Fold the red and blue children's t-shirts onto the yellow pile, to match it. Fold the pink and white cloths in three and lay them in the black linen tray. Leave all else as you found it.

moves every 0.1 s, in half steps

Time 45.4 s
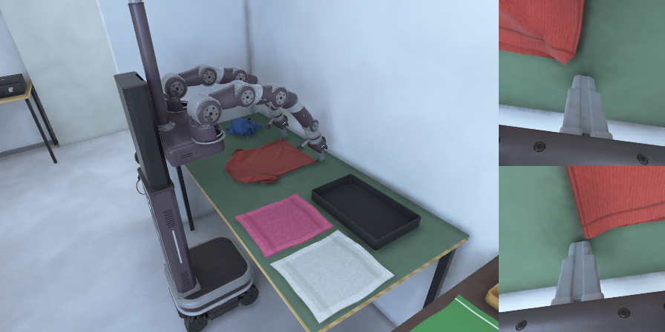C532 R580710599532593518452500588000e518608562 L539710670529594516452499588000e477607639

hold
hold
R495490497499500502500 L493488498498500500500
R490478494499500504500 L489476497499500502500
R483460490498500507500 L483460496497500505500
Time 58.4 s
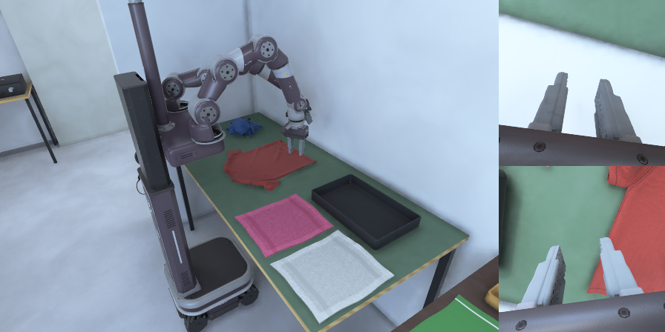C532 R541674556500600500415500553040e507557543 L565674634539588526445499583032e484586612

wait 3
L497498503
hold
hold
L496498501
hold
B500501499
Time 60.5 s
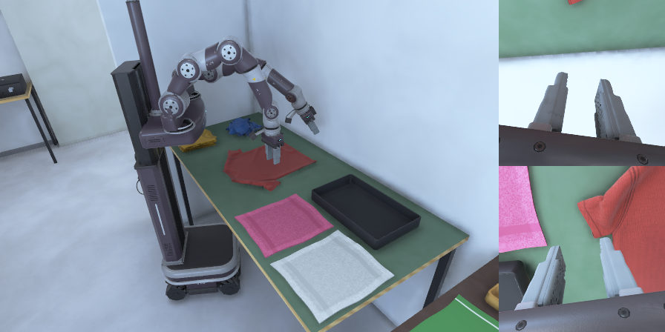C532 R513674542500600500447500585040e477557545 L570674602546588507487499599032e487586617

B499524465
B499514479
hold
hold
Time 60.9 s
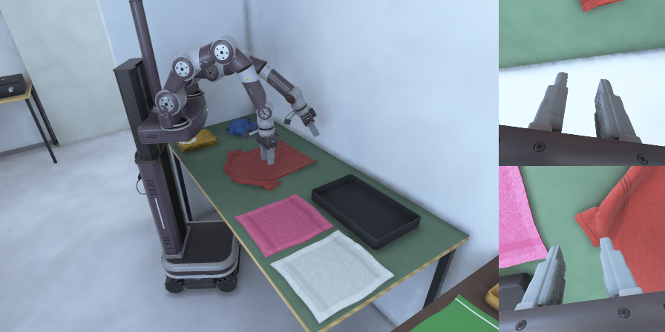C532 R509674542500600499453501588040e473557546 L569674597547588503494500600032e488586618

hold
hold
hold
hold
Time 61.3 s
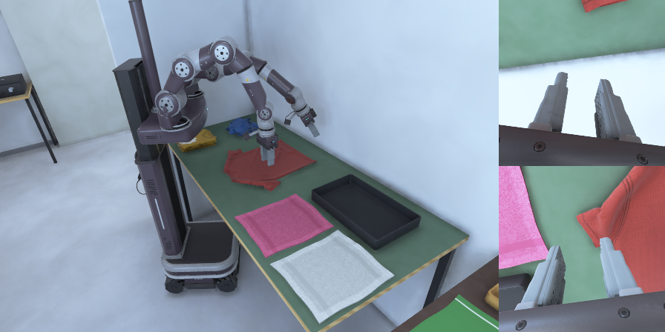C532 R509675541500600500453500588040e473557546 L569674596547588503494499600032e488585618

R499504502e502508500 L497504503e500510500
R498518500e502522500 L498518500e500524500
R498534500e502536500 L498534500e502540500
R498544500e504548499 L498546500e502548500
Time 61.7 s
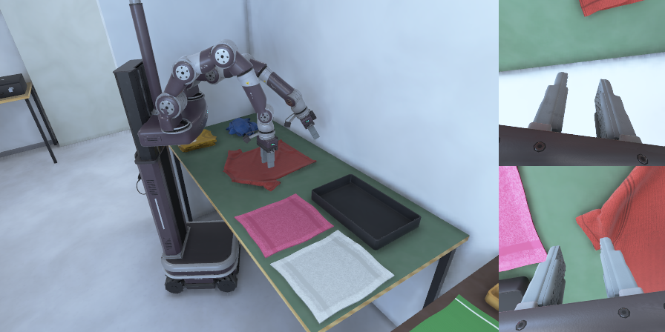C532 R509679541500600500453500588040e473561546 L569678596547588503494499600032e488590618

R499548502e506548499 L499548502e502550500
R499540502e504542499 L499538502e502544500
R499534502e502538500 L497534503e500540500
R498536500e500542500 L496536501e500542500
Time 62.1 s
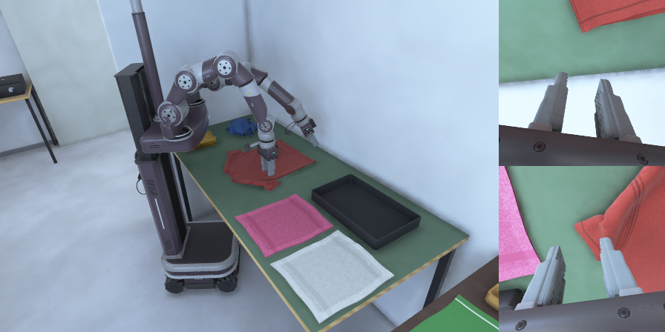C532 R509689541500600500453500588040e474571546 L569688596547588503494499600032e488599618

R498538500e500542500 L498536500e500544500
R498526500e496534501 L498526500e498536500
R499510502
hold
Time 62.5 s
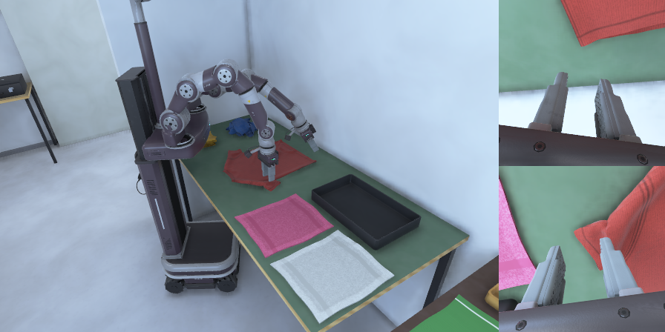C532 R509695541500600500453500588040e473577546 L569694596547588503494499600032e488606618

hold
hold
hold
R499502504500500500493 L497504503
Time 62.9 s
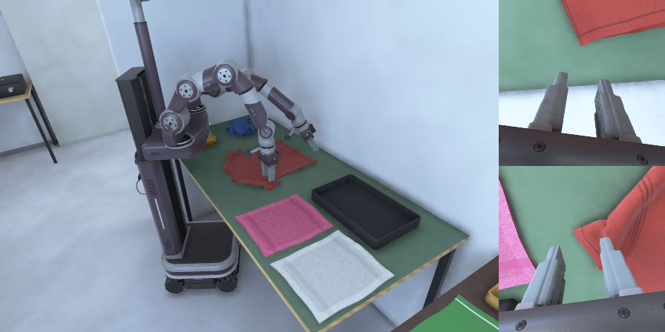C532 R509695541500600500453500588040e473577546 L569694596547588503494499600032e488606618

R500506508 L494508501
R501514512 L490516500
R502524516 L488524501
R502530518500498500500 L488530501
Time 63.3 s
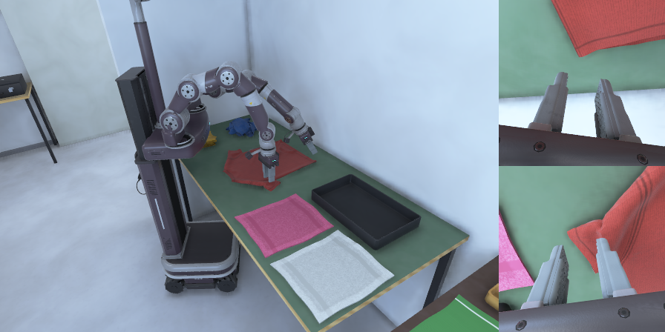C532 R509699544500600500453500588033e475580547 L567698596547588504494499600032e488607618

R502534518 L490532500
R500536515 L490534500
R500534508 L494534500
R499532502 L496532501498500500500
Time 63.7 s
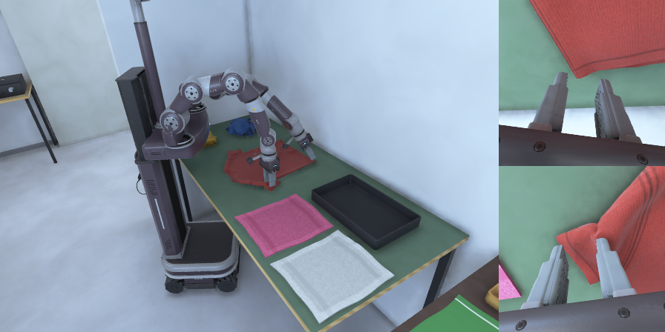C532 R510707546500600500452500588033e479586549 L566706596547588503494499600032e489612617

R498528500 L496526501
R499520502 L496518501
R499512502 L498510500500500498500
hold
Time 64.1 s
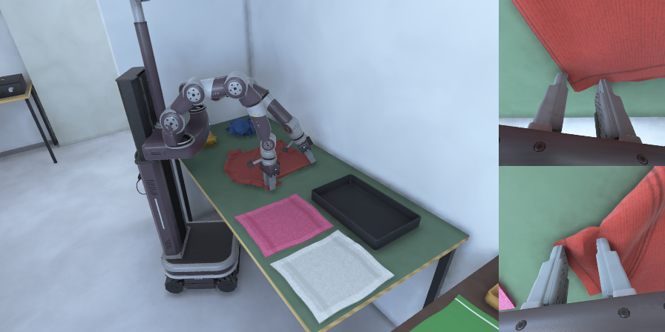C532 R510711546500600500452500588033e481590549 L566710596547588503494500600032e489616617

hold
hold
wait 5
R498500500 L498500500
R498502500 L498502500
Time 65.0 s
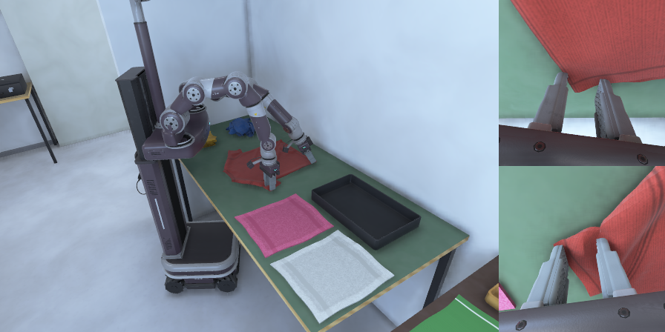C532 R510712546500600500452500588033e481591549 L566711596547588503494500600032e489616617

L498502500
R498502500 L498502500
L496504501
R498502500 L496504501
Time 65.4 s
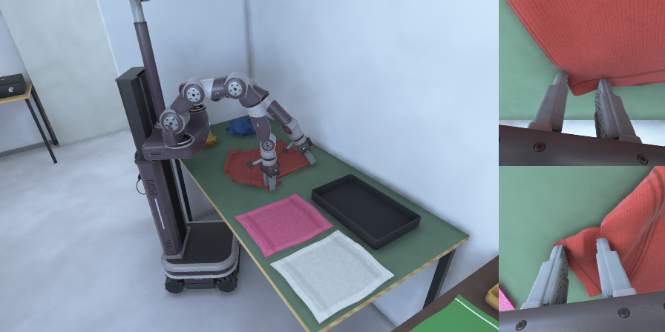C532 R510712546500600500452500588033e481591548 L566712596547588503494500600032e489617617

L498504500
L499504502
R498504500 L499504502
hold
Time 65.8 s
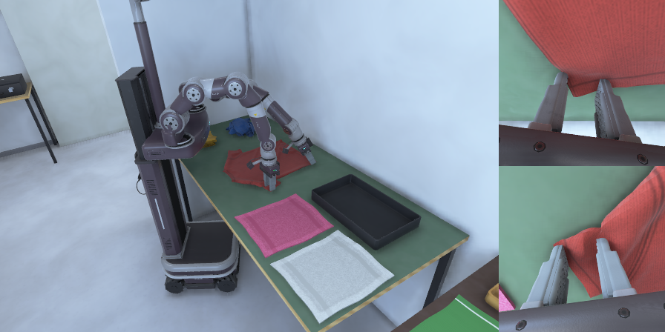C532 R510712546500600500452500588033e481591548 L566712596547588503494500600032e489618617

L496506501
R498502500
hold
R498504500
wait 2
R498504500500500500490 L497504505500500502490
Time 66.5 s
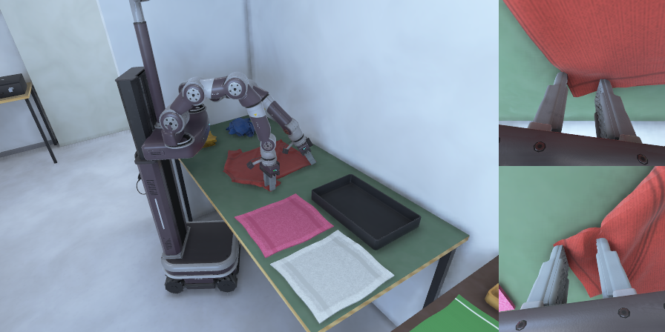C532 R510712546500600500452500588033e481591548 L566712596547588503494500600032e489618616

R498502500500500500490 L497504511500500502490
R498502500498500500490 L498506515500500500490
R498504500498500499490 L496506517500500500490
R498504500500500498492 L496504516500500500491
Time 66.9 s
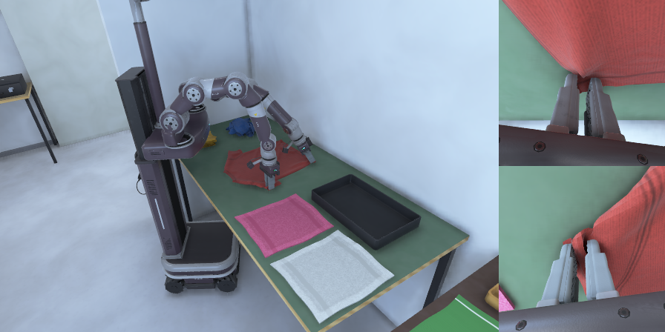C532 R510712546500600500452500588014e481591549 L566712598547588503494500600012e489617618

R498502500500500500493 L496506509500500500494
L497506505500500502495
R498504500
hold
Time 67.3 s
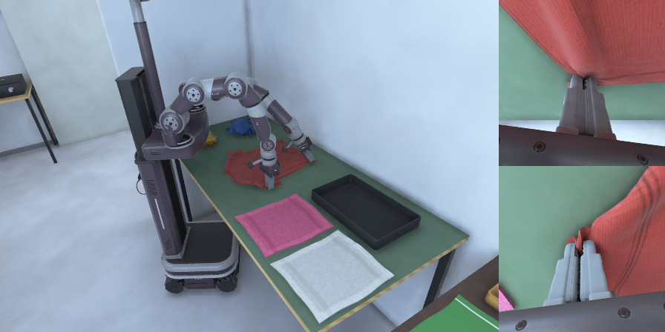C532 R510712546500600500452500588006e481591548 L566712599547588503494500600002e490617618

hold
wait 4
R498498500 L497504503
R498492500 L495500503
R496480501 L495496505
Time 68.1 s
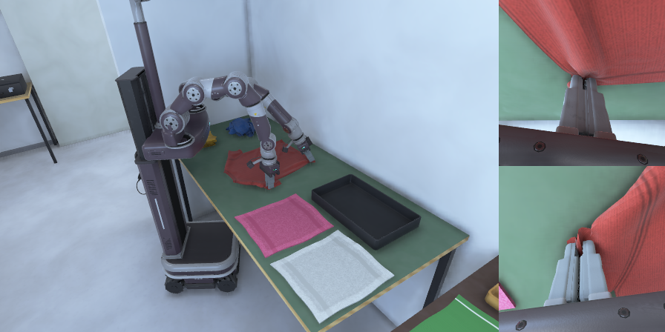C532 R510711546500600500452500588006e481590549 L566712599547588503494500600002e490616618

R493468504 L495490505
R491460506500500500495 L493486506
R489458507 L494482508
R488460509 L494484508
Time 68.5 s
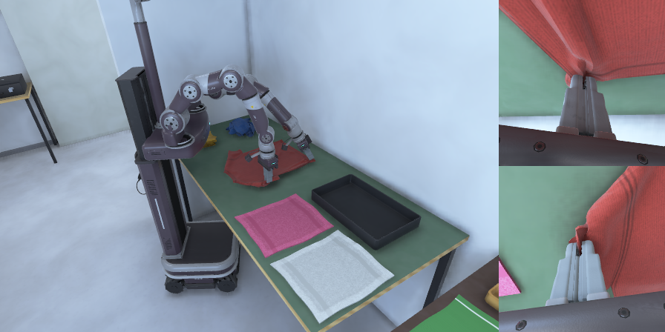C532 R508702547500600500452500588004e477584549 L565709600547588503494500600002e489613619

R489462513 L494486508
R489466513 L496486507
R487470514 L494488508
R486472518 L494488508
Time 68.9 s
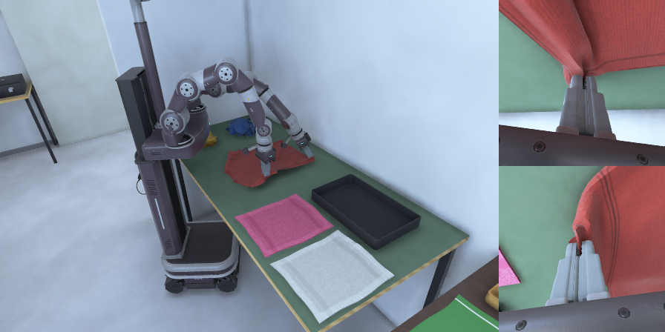C532 R506695550500600500452500588004e473577551 L564707601547588503494500600002e489609619

R485474520502500501500 L494488508
R484474525 L492490510
R480474528502500501500 L492490510
R479476530502500501500 L493492512
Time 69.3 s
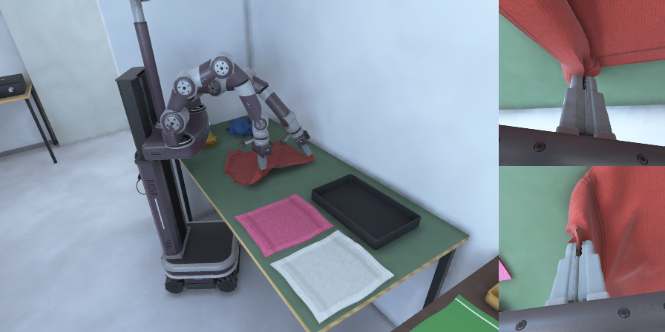C532 R502690555499600502452498588004e469572554 L563705603547588503494500600002e489606620

R477478533502500501500 L493492512
R476480537502500501500 L491492513
R474482537503500503500 L490492511
R476486535 L492494510
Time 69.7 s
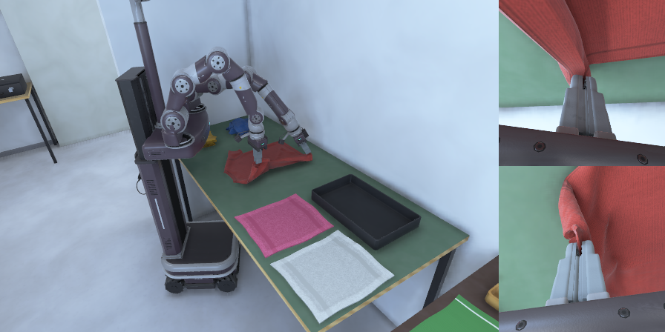C532 R497686563498600503452496588004e465568558 L562703605547588503494500600002e489603621

R481490532 L494496510
R485494524 L494498508
R489496515502500501500
R493496506
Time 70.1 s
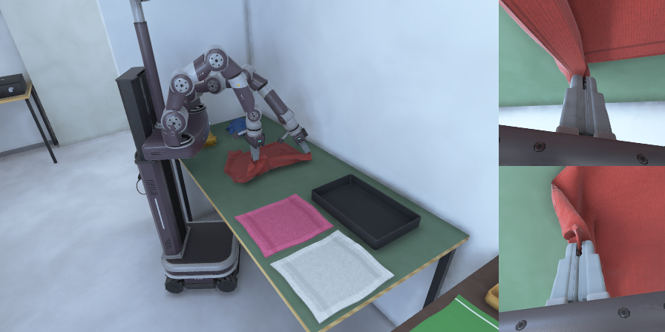C532 R495685568497600504452495588004e463567561 L561703607546589503494500600002e489602622

L498498500
R498498500
hold
hold
R495500505 L497498503
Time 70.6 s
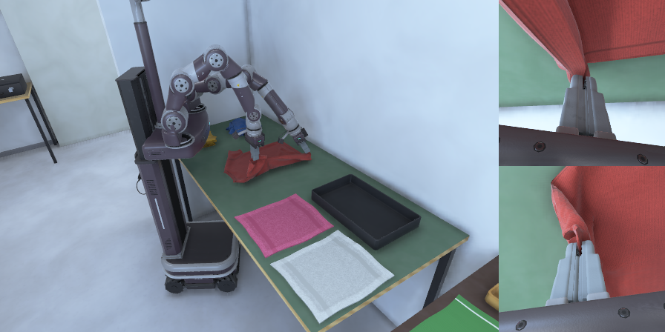C532 R495685568497600504452495588004e463566561 L561703607546588503494500600002e489602622

R492500510 L495498505
R486500518502500500500 L494498508
R482502527 L492498510
R479506532502500501500 L491498513
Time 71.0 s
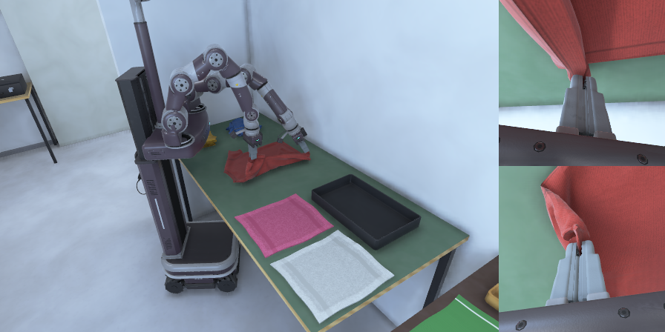C532 R492686572497600505452494588004e462566563 L560703608547588503494500600002e489601623

R478508534 L489500513
R478512534504500501500 L489502513
R477514533504500501500 L491500513498498499500
R477514531 L493500512
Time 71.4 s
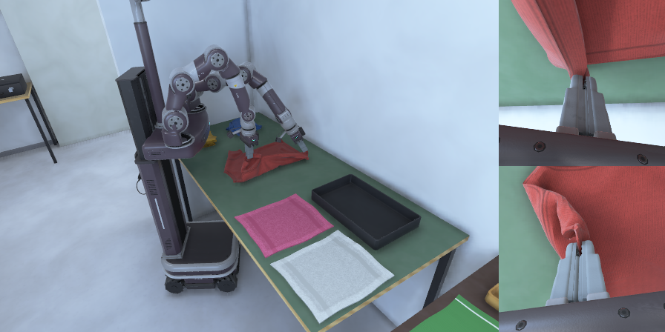C532 R487689580496600507452492588004e462568568 L559703611547588503493501600002e489600624

R479514530504500501500 L491502513500500500500
R480516528 L490502511
R484518527 L492502508
R484520525502500501500 L494502508
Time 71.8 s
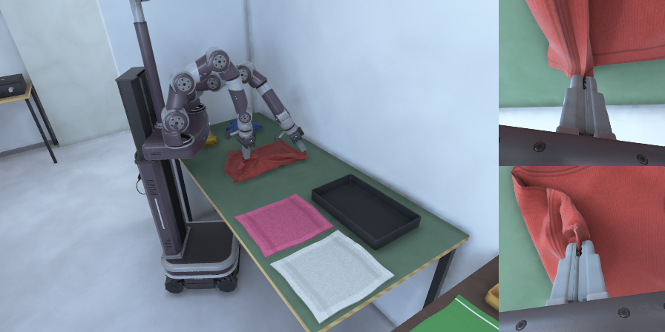C532 R483693586495600509452490587004e463570572 L557704613547588503493501600002e489599625

R483522523 L494504510
R485526522504500501500 L494506508
R485530522 L494506508
R485532520 L493506506
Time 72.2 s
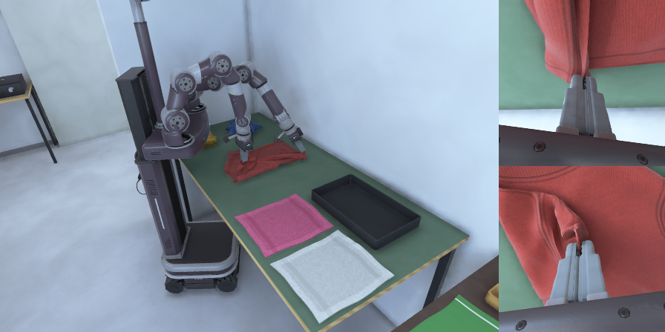C532 R480700591494599511453488587004e464576576 L557706615547588503493500600002e489599626

R486532518502500500500 L493508506
R487530516502500501500 L493508506
R491528513 L495508503
R494520510 L497506503
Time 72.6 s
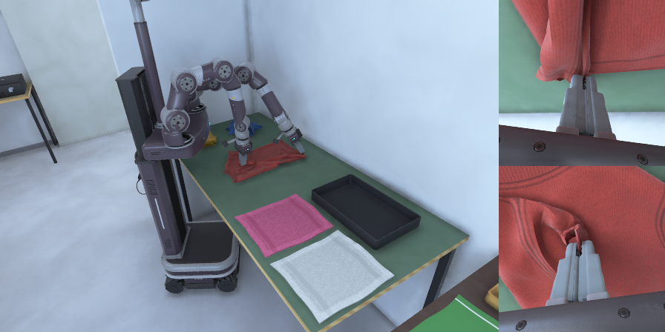C532 R478707594494599511453487587004e465582579 L556708615547588503493501600002e489600626

R495510505502500500500
R497504503 L496500501
hold
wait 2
L498498500
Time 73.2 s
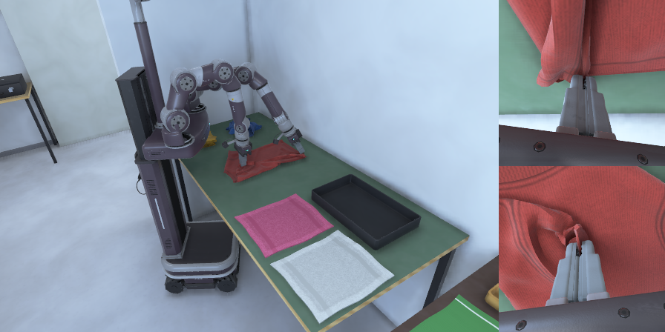C532 R478708594494599512453486587004e464584579 L556708616547588503493500600002e489601626

R498498499
hold
R498496499
R500494498
R503488495
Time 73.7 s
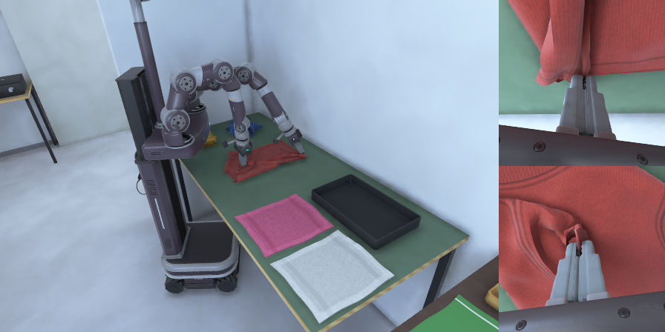C532 R478707594494599512453486587004e464583579 L556708616547588503493500600002e489601626

R503482489498498499500
R504476484
R508474483496500499500
R510474481
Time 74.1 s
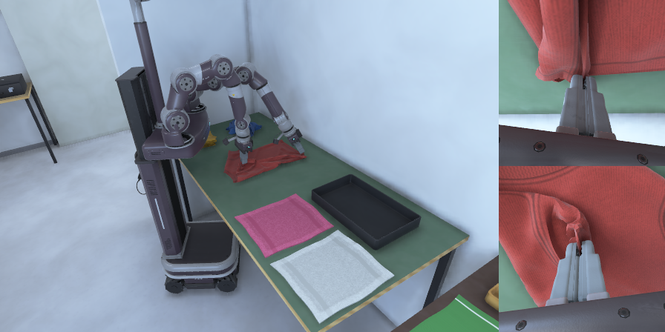C532 R480702591495599510452489587004e465579577 L556708616547588503493500600002e489601626

R511476479496500499500
R511476477
R511478477496500499500
R511480477495500497500
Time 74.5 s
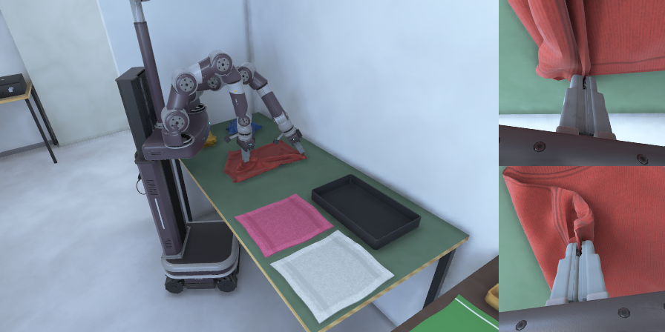C532 R483697585496600507452492587004e465574574 L556708616547588503493500600002e489601626

R513480476
R516480473498500499500
R517482469495500497500
R515486471495500497500
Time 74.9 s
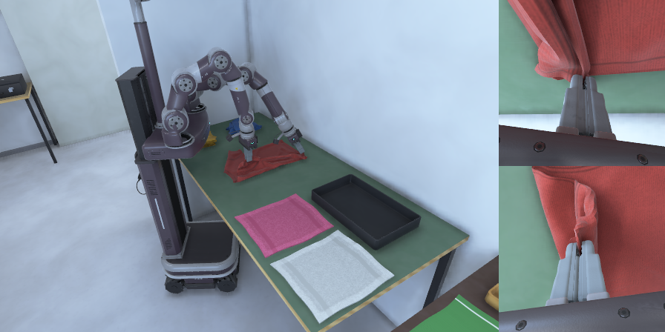C532 R487693579498600505452495587004e465571570 L556708616547588503493500600002e489601626

R513490478495500497500
R504498491
R495510505496500499500
R489522515495500497500
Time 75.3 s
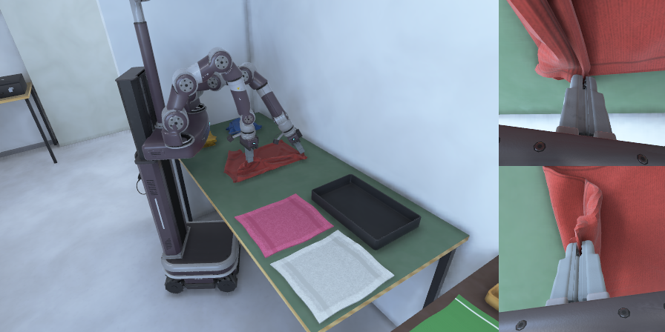C532 R488694578499600502452498588004e465571570 L556708616547588503493500600002e489601626

R486528520
R485530520498500499500
R486530518
R487528516
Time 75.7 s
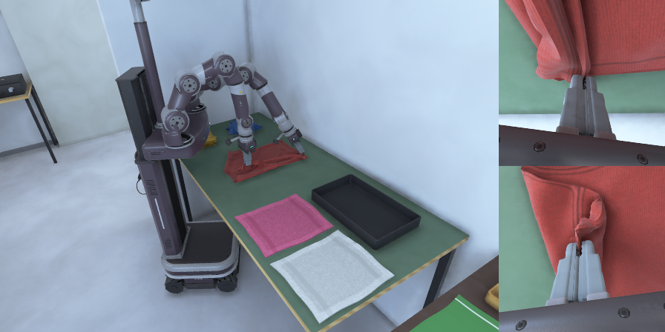C532 R485701582499600500452500588004e468576575 L556708616547588503493500600002e489601626

R489526513
R488526511
R490524511
R494518508
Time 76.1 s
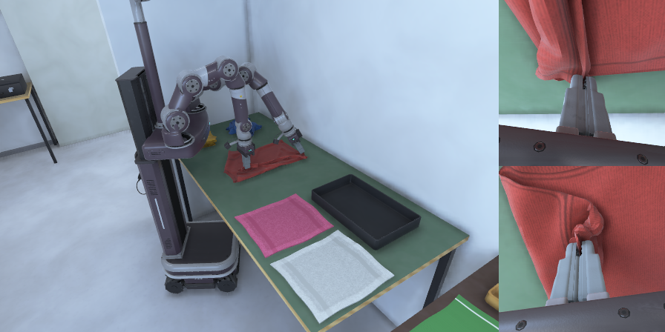C532 R483707585500600500452500588004e470581579 L556708616547588503493500600002e489601626

R495512503
R496506501
hold
hold
hold
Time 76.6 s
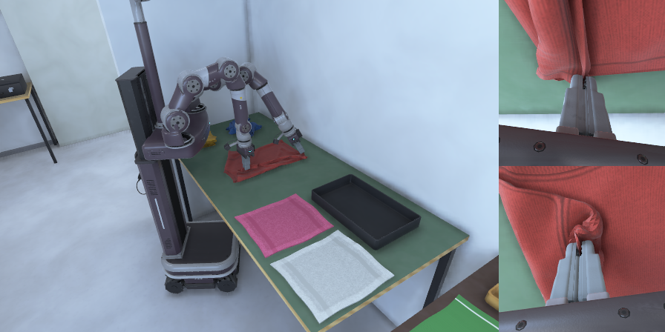C532 R483708585500600500452500588004e470582579 L556708616547588503493500600002e489601626

R500494500
R500486498
R501476496
R504466491
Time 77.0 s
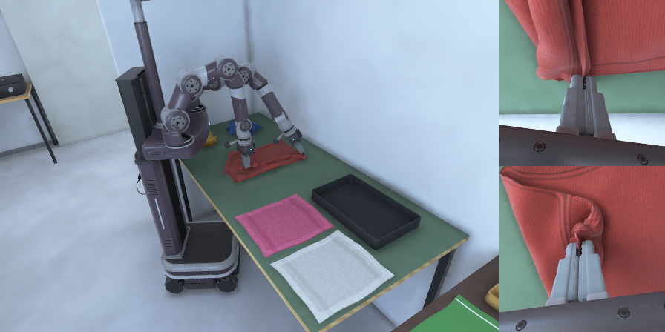C532 R483704584500600500452500588004e469580579 L556708616547588503493500600002e489601626

R507460488
R509458485
R510460481
R511464479500500498500
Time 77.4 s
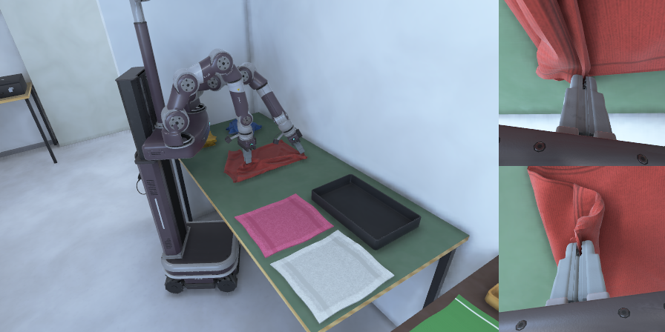C532 R486696581500600501452499588004e466573574 L556708616547588503493500600002e489601626

R513468478
R515472476
R516474473498500500500
R517476471
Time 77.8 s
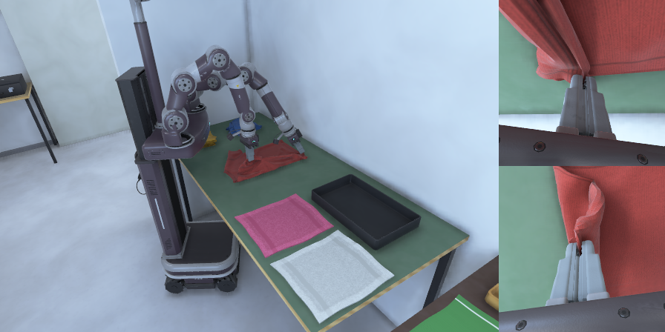C532 R489690575500600500452500588004e463568569 L556708616547588503493500600002e489601626

R521478468
R522482464
R522486464
R520492464
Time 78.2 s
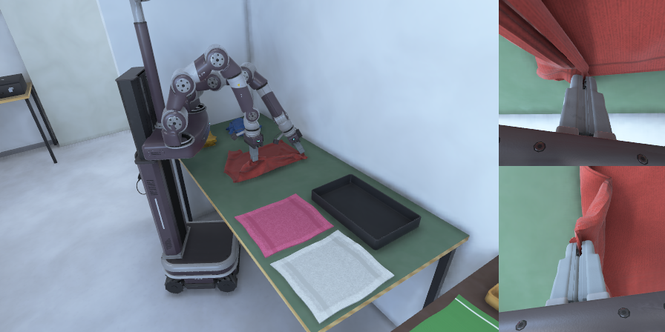C532 R494686567500600500452500588004e463567563 L556708616547588503493500600002e489601626

R520500466
R520506466
R519512468
R519516468
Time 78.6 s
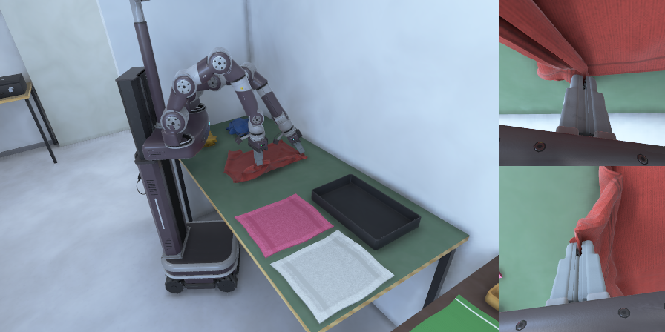C532 R499689560500600500452500588004e467569558 L556708616547588503493501600002e489601626

R517520471
R515520476
R508516483
R504510491
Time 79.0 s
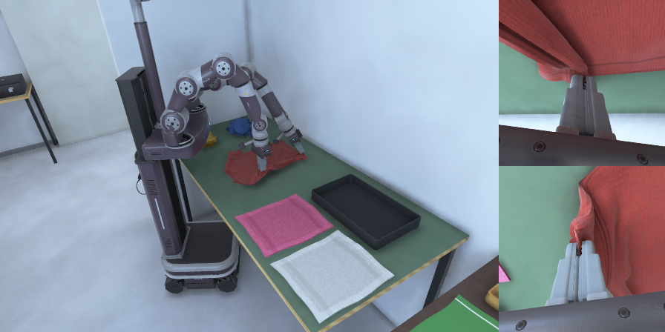C532 R502693555500600500452500588004e471573555 L556708616547588503493500600002e489601626

R501504496
hold
hold
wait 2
R497496505
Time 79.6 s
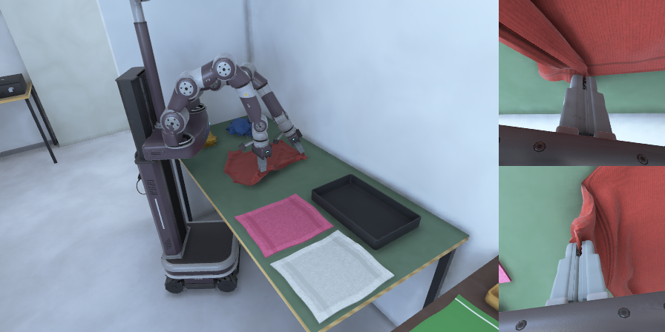C532 R503693555500600500452500588004e471574555 L556708616547588503493500600002e489601626

R494494508
R487492516
R483490523
R480490528
